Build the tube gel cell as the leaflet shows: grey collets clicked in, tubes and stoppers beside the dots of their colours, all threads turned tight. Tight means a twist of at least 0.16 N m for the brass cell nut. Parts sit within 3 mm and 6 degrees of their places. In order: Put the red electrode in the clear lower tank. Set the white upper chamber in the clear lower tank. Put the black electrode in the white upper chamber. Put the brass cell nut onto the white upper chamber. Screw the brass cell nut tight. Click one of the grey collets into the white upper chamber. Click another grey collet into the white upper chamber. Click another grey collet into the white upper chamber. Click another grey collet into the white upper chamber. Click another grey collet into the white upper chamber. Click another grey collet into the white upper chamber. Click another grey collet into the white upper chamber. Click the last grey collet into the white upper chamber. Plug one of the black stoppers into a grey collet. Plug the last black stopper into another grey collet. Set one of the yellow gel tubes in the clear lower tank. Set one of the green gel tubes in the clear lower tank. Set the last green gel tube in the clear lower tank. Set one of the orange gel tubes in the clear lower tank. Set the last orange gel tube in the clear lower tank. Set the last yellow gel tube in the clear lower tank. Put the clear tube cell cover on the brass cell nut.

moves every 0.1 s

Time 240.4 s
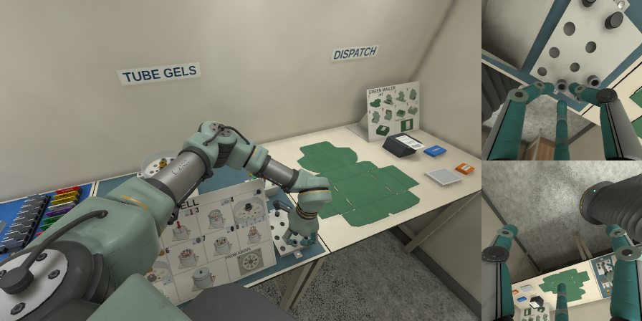C540 R635552227500600500416500554142t500418647i571541647m429541647e618514162 L546658336500600500507500600027t500522647i519489647m481489646e482571348 E533540

hold
L498505500
L498511500
L498516499
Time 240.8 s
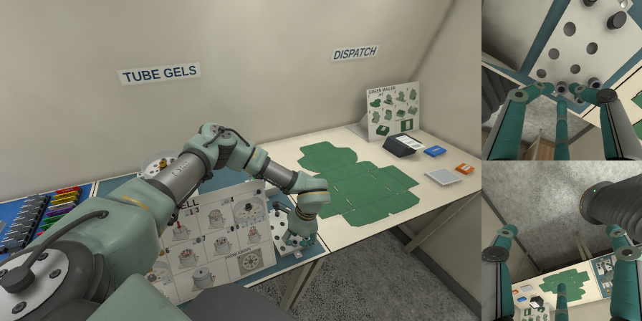C540 R635552227500600500416500554142t500418647i571541647m429541647e618514162 L546660336499600500507500600027t500522647i519489647m481489646e483572348 E533540

L498515499
L498510500
hold
hold
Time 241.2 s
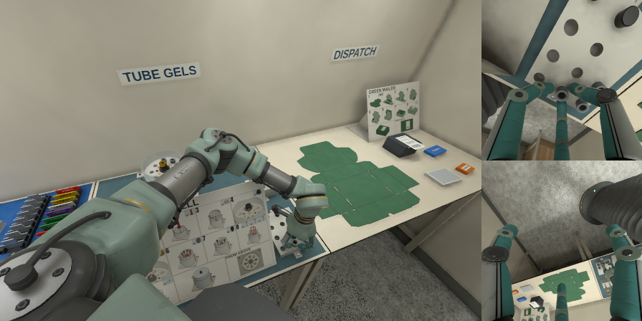C540 R635552227500600500416500554142t500418647i571541647m429541647e618514162 L546664336499600500507500600027t500522647i519489647m481489646e483575347 E533540

Lt500495500i496502500m504502500
Lt500494500
Lt500494500i496503500m504502500
Lt500494500i496503500m504502500
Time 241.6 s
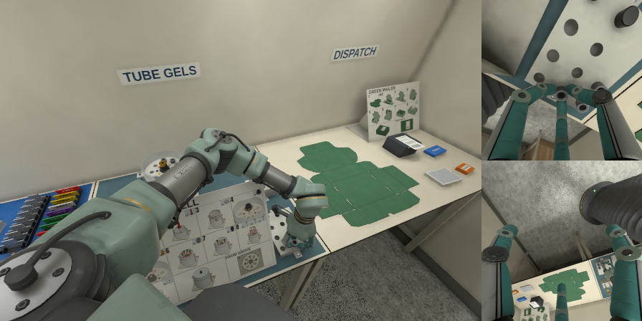C540 R635552227500600500416500554142t500418647i571541647m429541647e618514162 L546664336500600500507500600019t500516647i516491647m484491647e483575347 E533540

Lt500500499i498501500m501500500
Lt500496498i496503498m505503498
Lt500493496i491505495m509506495
hold
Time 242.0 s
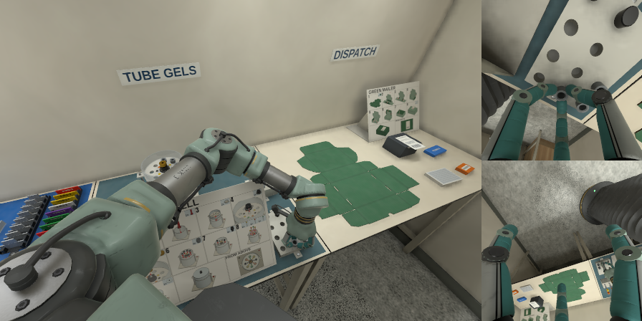C540 R635552227500600500416500554142t500418647i571541647m429541647e618514162 L546664336500600500507500600017t500516647i515491647m485492647e483575347 E533540

L499498499i493504496m508504496
L499492499
L498485501
L495476507
